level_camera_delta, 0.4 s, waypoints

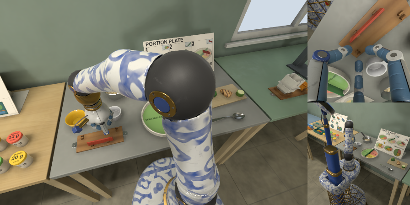R -207 531 318, 0 100 1, -50 -1 87, 30, tips 0 -23 147, 19 12 146, -20 12 146. Base. Head -15 49. Camera 632, 0 76 65, 100 0 0

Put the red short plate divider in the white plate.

R463510479500524500499t500501499i500500500m500500500 B500500500 E497499
